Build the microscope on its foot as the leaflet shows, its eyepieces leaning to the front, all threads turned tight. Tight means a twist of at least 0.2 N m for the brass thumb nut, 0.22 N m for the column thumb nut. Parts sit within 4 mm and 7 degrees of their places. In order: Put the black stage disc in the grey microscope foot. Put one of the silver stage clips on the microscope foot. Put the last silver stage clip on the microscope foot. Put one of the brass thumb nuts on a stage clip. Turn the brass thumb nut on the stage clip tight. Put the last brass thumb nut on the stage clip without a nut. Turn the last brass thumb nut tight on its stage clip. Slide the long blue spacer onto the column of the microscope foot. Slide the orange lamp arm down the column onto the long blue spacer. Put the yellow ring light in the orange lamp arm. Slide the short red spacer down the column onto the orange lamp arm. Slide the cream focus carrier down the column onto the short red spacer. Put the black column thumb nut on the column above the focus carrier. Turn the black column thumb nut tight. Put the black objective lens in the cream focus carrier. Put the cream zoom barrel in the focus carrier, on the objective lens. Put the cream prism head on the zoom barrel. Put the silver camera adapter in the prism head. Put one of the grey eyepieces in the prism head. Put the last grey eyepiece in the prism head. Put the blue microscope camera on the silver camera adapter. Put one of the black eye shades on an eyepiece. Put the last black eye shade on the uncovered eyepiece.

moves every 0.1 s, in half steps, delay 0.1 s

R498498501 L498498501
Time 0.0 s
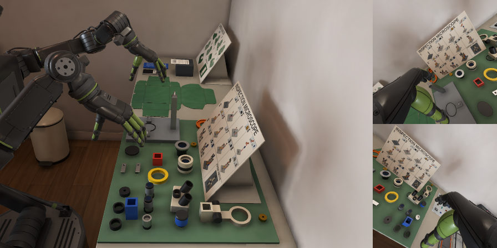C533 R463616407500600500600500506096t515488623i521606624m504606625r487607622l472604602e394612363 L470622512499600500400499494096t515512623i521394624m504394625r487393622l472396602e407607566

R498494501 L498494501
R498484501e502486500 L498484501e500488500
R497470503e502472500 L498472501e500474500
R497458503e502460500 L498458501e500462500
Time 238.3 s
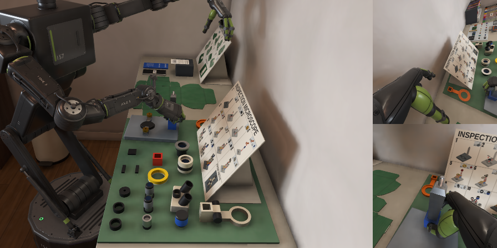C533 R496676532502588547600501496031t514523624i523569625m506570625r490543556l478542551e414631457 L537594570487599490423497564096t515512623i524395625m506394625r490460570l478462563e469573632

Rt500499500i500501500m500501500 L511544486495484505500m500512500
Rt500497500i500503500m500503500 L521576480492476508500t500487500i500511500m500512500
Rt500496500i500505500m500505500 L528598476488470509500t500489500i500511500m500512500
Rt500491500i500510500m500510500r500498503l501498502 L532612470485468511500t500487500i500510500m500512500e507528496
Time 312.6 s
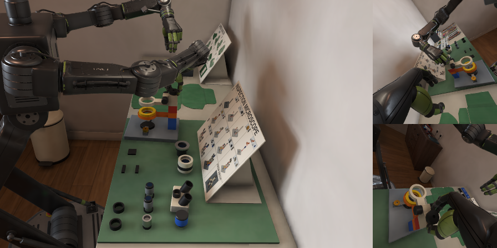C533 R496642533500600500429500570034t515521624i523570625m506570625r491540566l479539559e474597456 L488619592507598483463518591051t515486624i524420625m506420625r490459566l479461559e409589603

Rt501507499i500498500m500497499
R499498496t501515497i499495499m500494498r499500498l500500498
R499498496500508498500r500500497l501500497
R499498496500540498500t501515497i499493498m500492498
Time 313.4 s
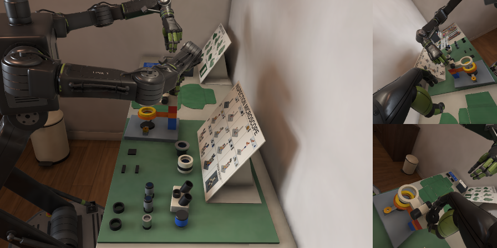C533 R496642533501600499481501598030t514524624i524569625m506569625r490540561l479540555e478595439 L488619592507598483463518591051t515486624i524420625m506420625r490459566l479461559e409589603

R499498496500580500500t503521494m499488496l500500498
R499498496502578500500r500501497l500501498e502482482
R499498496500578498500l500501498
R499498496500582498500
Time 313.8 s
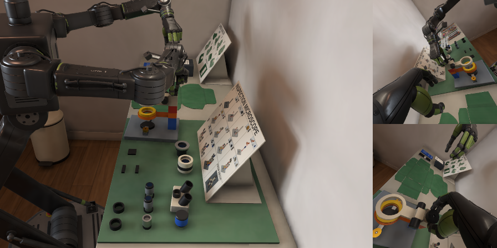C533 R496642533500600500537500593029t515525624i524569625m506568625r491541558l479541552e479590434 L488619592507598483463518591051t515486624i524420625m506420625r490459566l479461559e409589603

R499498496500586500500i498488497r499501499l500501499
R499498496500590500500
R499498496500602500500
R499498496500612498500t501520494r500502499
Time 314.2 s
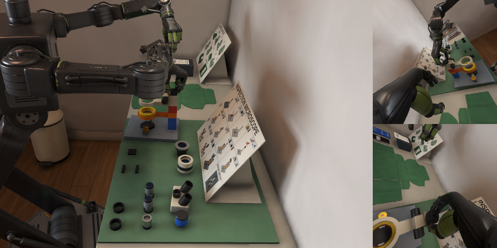C533 R496642533500600500587500549029t516525624i524569625m506568625r490541557l478542551e478589443 L488619592507598483463518591051t515486624i524420625m506420625r490459566l479461559e409589603

R499498498500618498500
R499498496500612500500t500517496i498491498m500492497r500501499e467508605
R497498495498574500500t500507499i500497499m500497499r500499500
R497496495498530500500t501500500i500501500m500501500
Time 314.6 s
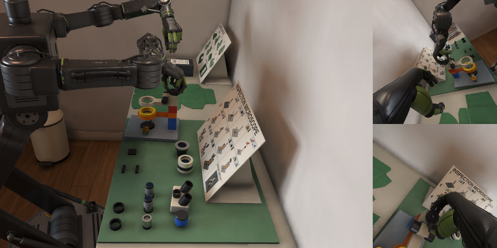C533 R496642533500600500597500477030t515524624i524568625m506568625r490543556l478542551e473591461 L488619592507598483463518591051t515486624i524420625m506420625r490459566l479461559e409589602

Rt501497500i500503500m500503500
R499498494t501496500i500505500m500505500
R499498496t500495500i500506500m500506500r500498503l500500502
Ri500504500r500499506l500499503
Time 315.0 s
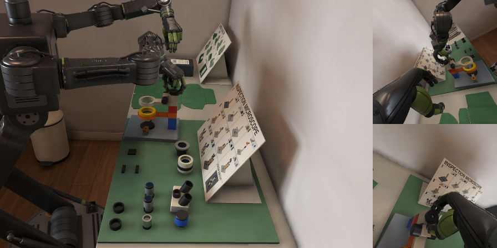C533 R496642532500600500597500474039t516520624i524574625m506573625r490541557l478542551e472591461 L488619592507598483463518591051t515486624i524420625m506420625r490459566l479461559e409589602

Rt499498500r500499506l501497504
R498498500500494498500m501501500l501498505
R499498498500456500500r500500502l500500503
R501498496500412500500r500500502l500500503
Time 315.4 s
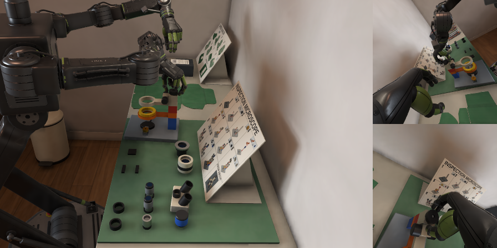C533 R495642533500600500599500487043t515517624i524575625m506575625r490540563l479539557e474590458 L488619592507598483463518591051t515486624i524420625m506420625r490459566l479461559e409589602

R501498494500388500500r500500502e529492400
R499498494501382502500r500500502
R497496497501390502500r500500502l500500501e514496423
R496498499502402500500e507492442
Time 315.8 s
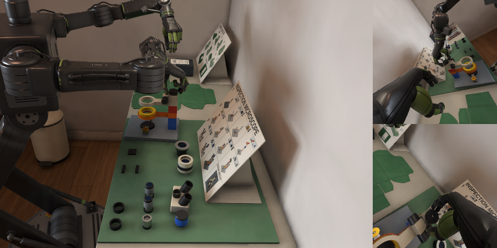C533 R496642532500600499577500564043t515517624i524575625m507575625r490540565l478539559e478589439 L488619592507598483463518591051t515486624i524420625m506420625r490459566l479461559e409589602

R498496500502410500500
R500496498502416500500
R499500498501422502500
R499498498501424502500
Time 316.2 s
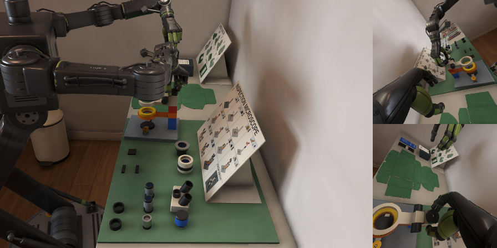C533 R496642532501600499532500595043t515517624i524575625m507575625r490540566l478539559e479590434 L488619592507598483463518591051t515486624i524420625m506420625r490459566l479461559e409588603

R499496498502422500500
R498496500502418500500
R498498500500416500500t500502500
R496498499500414500500t501509499i499497500m500496499r500500499l501500499
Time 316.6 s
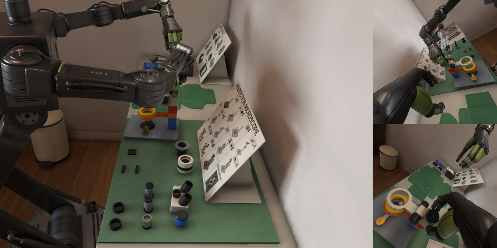C533 R496642533500600500475500597043t515518624i524575625m507575625r490540566l478539559e477596442 L488619592507598483463518591051t515486624i524420625m506420625r490459566l479461559e409588603

R497498497502412500500t500502500i500499500m500499500r499500500l501500500
R497498497502434500500t501510498i499495499m500495499r500500498l501500499
R497496497500470498500t499498501i500500501m500501501r500500501l500500501
R499496496t499498501i500500501
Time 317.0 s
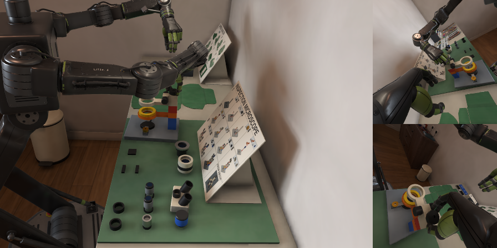C533 R496642533500600500429500571035t516523624i523572625m507572624r490540565l479539558e474596456 L488619592507598483463518591051t515486624i524420625m506420625r490459566l479461559e409588603

Rt499496501m500502501r500500501
Rt499500500i500498500m500499500
R499498498500502500500t500506500i500493500m500495500
R499498498500504500500
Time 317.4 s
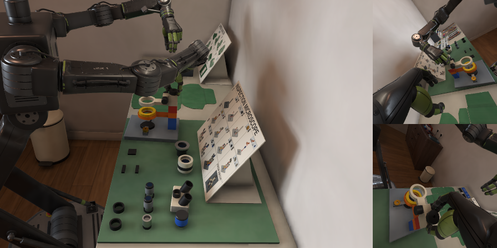C533 R496642533500600500429500570036t515521625i523571626m507572625r490540566l479539559e474596456 L488619592507598483463518591051t515486624i524420625m506420625r490459566l479461559e409588603

R499498498500506500500t500506500i500494500m500495500
R499498496t500503499i500497499m500499499
R499498496500524498500t501512497i499493498m499495498r500500498l500500499
R499498496500558498500t502521494i499488496m499491496r500500497l500500497e520504431
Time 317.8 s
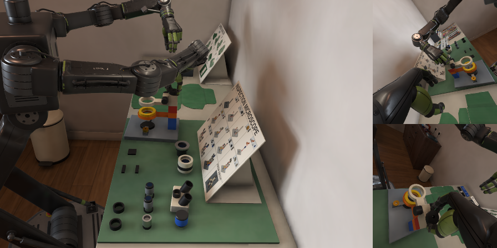C533 R496642533501600500436501576031t514523625i524568626m507570625r490540566l479539559e475597453 L488619592507598483463518591051t515486624i524420625m506420625r490459566l479461559e409588603

R499498494500582500500t503526492i498487496m499489496l501500497
R497498493500586500500i498486496r500500497e515484426
R499498496500582498500t505524493r500500497l501501498
R499498496500580498500i498485496m500489497l501500498
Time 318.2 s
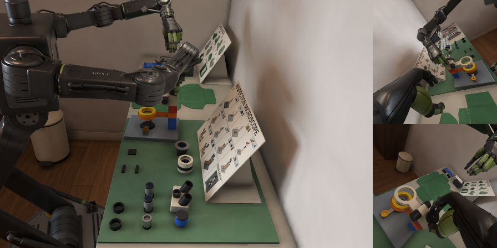C533 R496642533500600499483501599028t512526624i524568626m506569624r490540563l479539556e478594437 L488619592507598483463518591051t515486624i524420625m506420625r490459566l479461559e409589603

R499498496500578498500r500500497l500500498
R499498496500578500500t506524493l500500498e502486492 Le505500495
R499498496500578500500
R499498496500584498500r500501497l500501498
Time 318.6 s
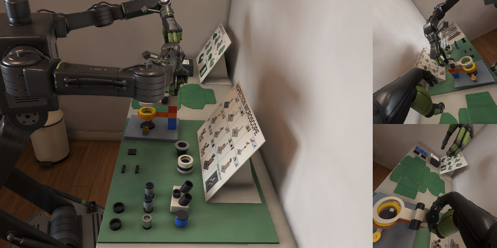C533 R496642533500600500539500592028t514525624i525569626m506568625r490540560l479540554e479589434 L488619592507598483463518591051t515486624i524420625m506420625r490459566l479461559e409589603

R499498496499590498500
R499498498498600500500
R499498498498610500500r500501499l500501499
R499498498500616498500e478504595
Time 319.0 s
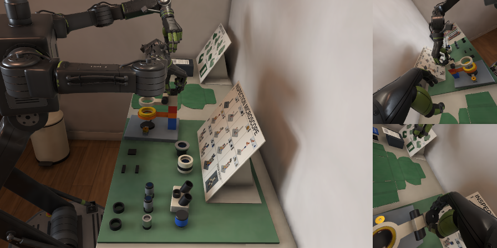C533 R496642532500600500593500537028t515525624i525569626m506568625r490541557l478541552e477588446 L488619592507598483463518591051t515486624i524420625m506420625r490459566l479461559e409589603

R499498498499616498500
R499496496499590498500t502512497i498492498m500495498
R499496496498546500500t500501500i500501500m500501500l500499500
R499498496t500498500i500503500m500502500r500499500
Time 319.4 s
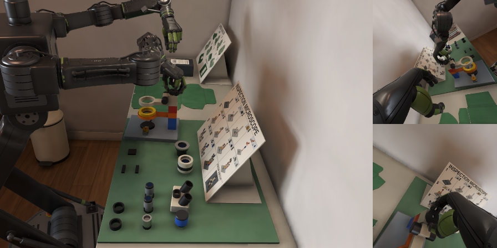C533 R496642533501600500597499477029t515525624i525569626m506568625r490541557l478542552e473590461 L488619592507598483463518591051t515486624i524420625m506420625r490459566l479461559e409588602

R497498495500502500500t501497500i500505500m500504500
Rt501494500i500508500m500508500r500499502l500500502
R499498498i499505500m500506500l501498503
Rt500497500r500500506l501499505
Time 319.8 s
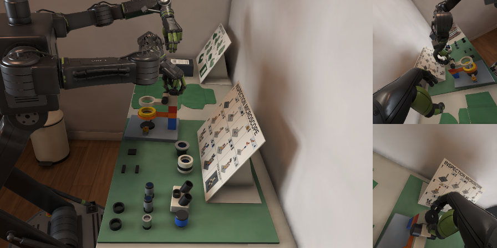C533 R496642532501600500597500475040t515520625i525575626m506574625r491540558l478541552e472590461 L488619592507598483463518591051t515486624i524420625m506420625r490459566l479461559e409588603

Rr500500504l501499503
R499498498500474500500i500499500l500500502e508490483
R500498498500428500500r500500502l500500502
R501496496500394502500
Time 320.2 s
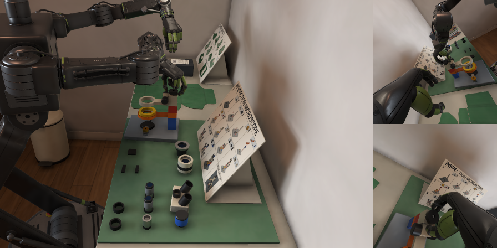C533 R496643533501600500600499499043t515518624i524576626m506576625r491540562l479539557e475589456 L488619592507598483463518591051t515486624i524420625m506420625r490459566l479461559e409588603

R499498494500384502500r500500502e525496403 Le505500497
R499498496502388500500r499500502l500500502
R499496498502398500500e511492435
R498498500502406500500r500500502
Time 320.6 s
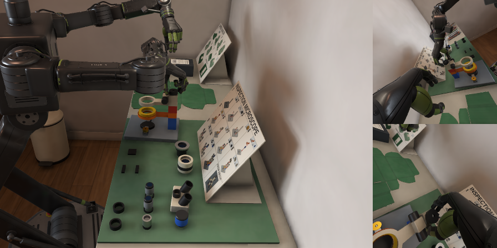C533 R496643532500600499576500565043t515518624i524575626m506576625r490540565l478539559e478588438 L488619592507598483463518591051t515486624i524420625m506420625r490459566l479461559e409588603

R498496500502414500500r500500501
R499496498501420502500
R500496498501424502500
R499498498502422500500
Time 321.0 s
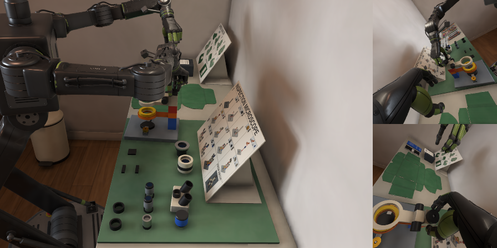C533 R496642532500600500517500599043t515518624i524575626m506576625r490540566l478539560e479591434 L488619592507598483463518591051t515486624i524420625m506420625r490459566l479461559e409589603

R497498497502422500500
R498498500500420500500t500502500i500498500m501498500e489538555
R498498500500418500500t500505499i499496499
R497498497500414500500t500502500i500498500m500498500
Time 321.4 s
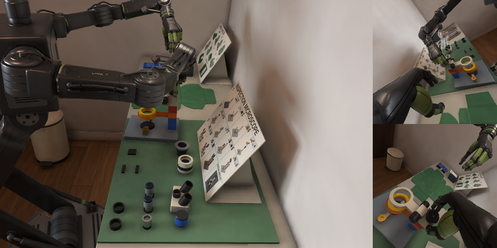C533 R496642533500600500460500592040t515520624i524574626m507574625r490540566l478539560e477598444 L488619592507598483463518591051t515486624i524420625m506420625r490459566l479461559e409588603

R497498497502420500500t500506499i500496499m500498499r500500499
R497496497502452500500t500503500i500496500m500495500r500500501
R499496496500484498500t500503500i500495500r500500501
Rt500498500i500496500
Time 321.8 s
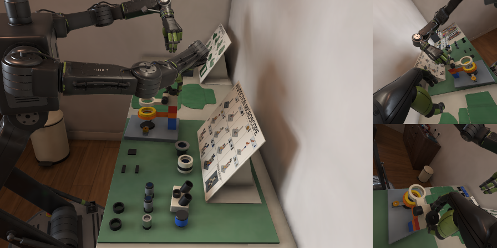C533 R496642533500600500429500571034t515522624i524570625m507571625r490540566l478539560e474597456 L488619592507598483463518591051t515486624i524420625m506420625r490459566l479461559e409588603

R499498496i500501500m500496500
R499498496500500500500t500507499i499497499m500497499r500500499
Rt501517497i499492498m499493498r500500497l501500497
Rt502525493i499488497m499489496
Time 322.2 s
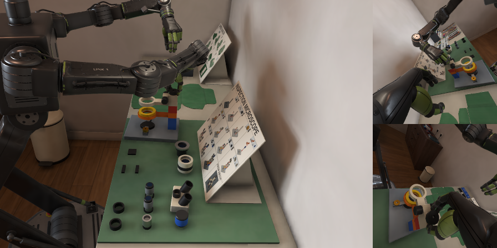C533 R496642533500600500429500570032t515523624i524569625m507569625r490540566l478539559e474597456 L488619592507598483463518591051t515486624i524420625m506420625r490459566l479461559e409588603

R499498498500508500500t501516496i499492498m499492497r500500497
R499498498500542498500i499491498m500491497r500500497l501501497
R499498498499574498500r500500497e522498415
R499500496500586500500t500518495i498490498m500491497r500500497
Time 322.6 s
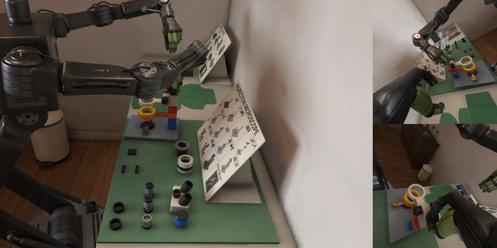C533 R496642533501600500444501583029t516524624i524568625m506569625r490540562l479540556e476597447 L488619592507598483463518591051t515486624i524420625m506420625r490459566l479461559e409588603

R499500496500586500500t501521494i498489497m500489496r500500497l500500498
R499500496500584498500t501523494i498488497m499488496l500500498e509470445
R501500496500582498500r500501497l500500498
R499500494500578500500l500501498e502484482
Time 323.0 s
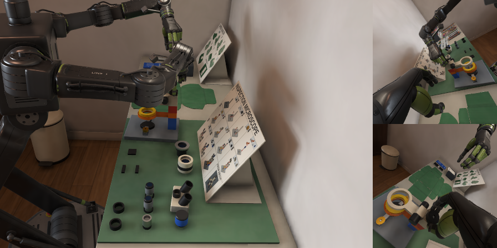C533 R496642533501600500503500600029t515525624i524568625m506569625r490540559l479540553e479591435 L488619592507598483463518591051t515486624i524420625m506420625r490459566l479461559e409589603

R501500494502578500500t502522493m500488496
R501500494500582498500
R499500494499586498500r500501499l500501499
R499500496500592500500
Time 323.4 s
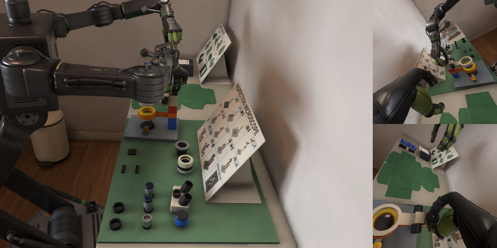C533 R495642533501600500557500582029t516526624i524569625m506569625r490541557l478541551e479589436 L488619592507598483463518591051t515486624i524420625m506420625r490459566l479461559e409588602

R499500496500602500500
R499500494500612500500t500522494r499501499
R499500494500616500500
R499500494498612500500t500518495i498489497m500490496
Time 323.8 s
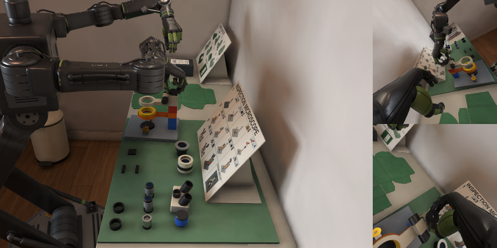C533 R495642533500600501598500519029t516525624i524568625m506569625r490542556l478542551e476591453 L488619592507598483463518591051t515486624i524420625m506420625r490459566l479461559e409588603

R497498493498574500500t500507498i499496499m500496499r501500500e474506570
R497498493498530500500t500500499i500501500m500501500
Rt500497500i500503500m500503500
Rt500496500i500505500m500505500
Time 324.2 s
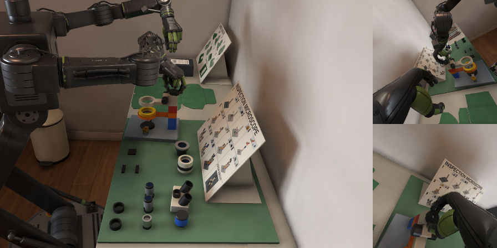C533 R496642533500600500597500474032t517523624i524569625m506569625r491542556l478542551e472591461 L488619592507598483463518591051t515486624i524420625m506420625r490459566l479461559e409588603

R497498495t499495500i500507500m500506500r499500503l500499501
Rt498495500r499499504l500498505
Rt499498500i500502500r499498508l500498504
R498498500500494500500r500499506l501498506
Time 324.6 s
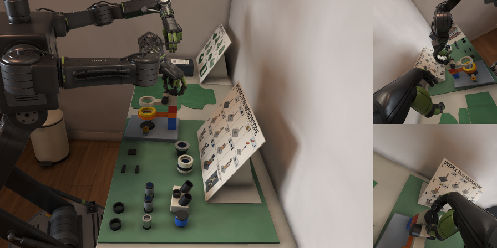C533 R496643532500600500597500475044t515517624i524576625m507576625r490541560l478540554e472591461 L488619592507598483463518591051t515486624i524420625m506420625r490459566l479461559e409588603

R499498498500456500500
R500498498500412500500r500500502l501500504e528488424
R501498496502388500500r500500502l500500502
R497498495501384502500
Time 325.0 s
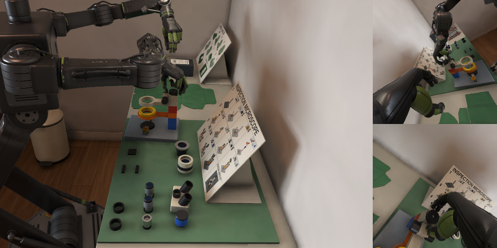C533 R496643533501600499598500517043t515518624i524576625m506576625r490540565l479539559e477590448 L488619592507598483463518591051t515486624i524420625m506420625r490459566l479461559e409589603

R497494497501392502500e513500425
R499498498500402500500e507490442
R500498500502408500500
R498496500502416500500
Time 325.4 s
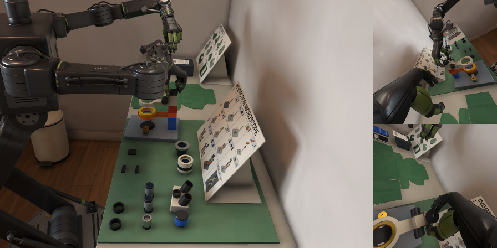C533 R496643532501600499559501581043t515518624i524576625m506576625r490540566l478539559e479589435 L488619592507598483463518591051t515486624i524420625m506420625r490459566l479461559e409588603

R499498498501422502500
R499496496501424502500
R499496498502420500500
R498498500502418500500
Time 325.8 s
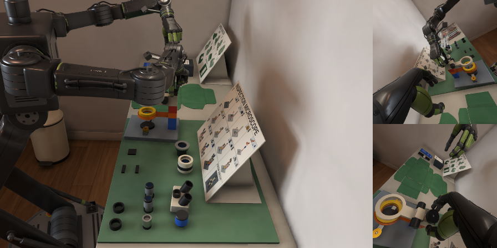C533 R496642532500600499504501600043t515518624i524576625m506576625r490540566l478539559e478594436 L488619592507598483463518591051t515486624i524420625m506420625r490459566l479461559e409588603

R498498500502418500500t500502500i499499500m500499500
R497498497500414500500t500509499i499495499m500496499r500500499l500500499
R497498497500412500500t500502500i500498500m500499500r500499500l501500500
R497498497502434500500t500510499i500494499m500495499r500500498l501500499
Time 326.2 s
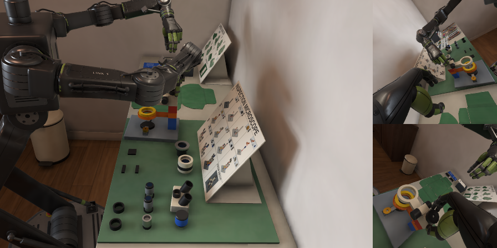C533 R496643533500600500439500579035t516523624i523572625m506574625r490540565l478539559e475597452 L488619592507598483463518591051t515486624i524420625m506420625r490459566l479461559e409588603

R499496498502470500500t499497501i500501501m500500501r500500501l500500501
Rl500500501
Rt498496501r500500501
Rt498498500i500501500m500501500
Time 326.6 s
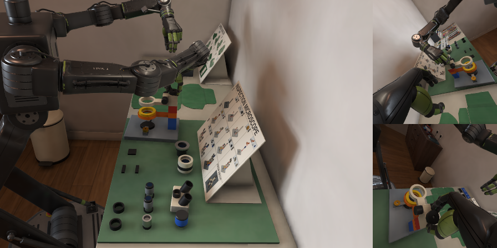C533 R496642533499600500429499570038t515520625i523573626m506573626r490540566l479539560e474596457 L488619592507598483463518591051t515486624i524420625m506420625r490459566l479461559e409588603

Rt500499500
Rt500507500i500493500m500494500
R497498497500504498500t501507500i500494500m500495500
R497498497500506498500i500494500m500495500
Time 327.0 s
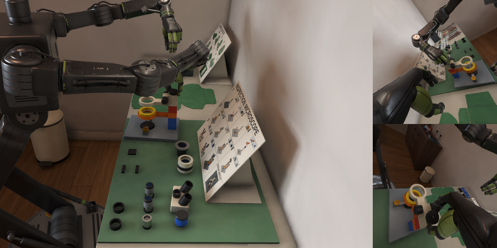C533 R496642533500600500429500570034t515521625i524570626m506571626r490540566l479539560e474596456 L488619592507598483463518591051t515486624i524420625m506420625r490459566l479461559e409588603

Ri500498499m500499499
R499498498500510500500t501513497i499493498m500495498r500500498l500500498
R499500498498540500500t502522494i499489497m499491497r500500497
R499498496500572498500t503527491i498487496m499489496l501500497e522500421
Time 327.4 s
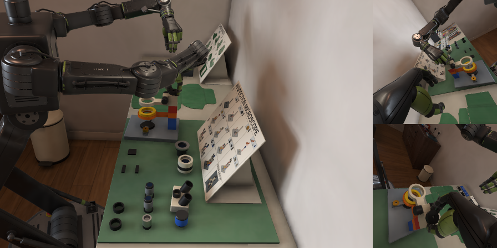C533 R496642533501600499440501580030t515523625i524568625m506568625r490540565l479539558e475597451 L488619592507598483463518591051t515486624i524420625m506420625r490459566l479461559e409588603

R497498495500586498500r500500497l501501497
R497498495502584500500t503526492i498486496m500489496r500500497e513478433
R499498498502582500500r500500497l501500498
R499498498500580500500r500500497l500500498
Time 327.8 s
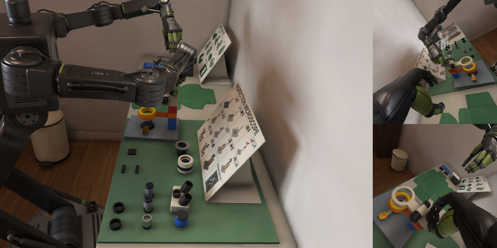C533 R496643533501600500490500599029t514524624i524568625m506568625r490540561l479540555e478593436 L488619592507598483463518591051t515486624i524420625m506420625r490459566l479461559e409589603

R499498496500578500500e502482490
R499498496500578500500r500501497l500500498
R499498496500582500500t504524493i498487497l500501498
R499498496500588500500t504525492
